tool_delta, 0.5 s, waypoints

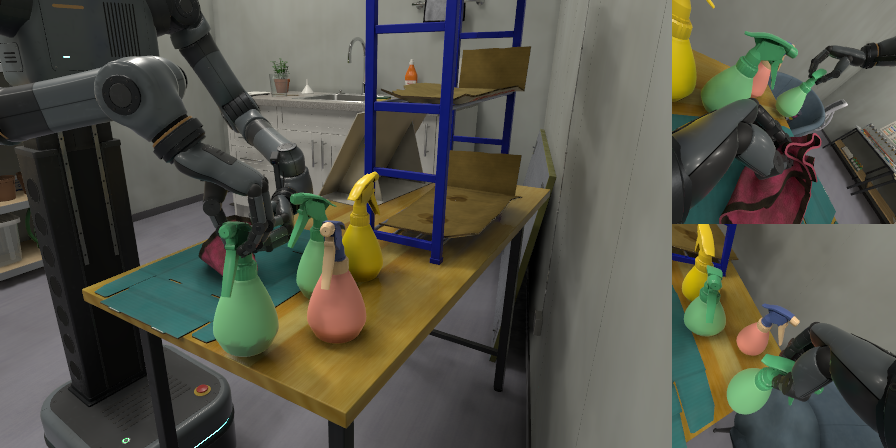R -128 230 585, -1 100 1, 100 1 -2, 11, tips 18 31 123, 25 59 125, 6 57 125, -13 54 121. L -176 318 835, -76 22 -61, -64 -13 76, 1, tips 13 -30 123, 23 -47 123, 6 -48 125, -12 -45 120. Base. Camera 413, 0 34 94, 100 1 0

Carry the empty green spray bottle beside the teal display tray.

R487487386511499483489t504535484i498480491m500488494r500495498 L500500500500500500499t505485496i499509496m500506497r500500500 B500500500
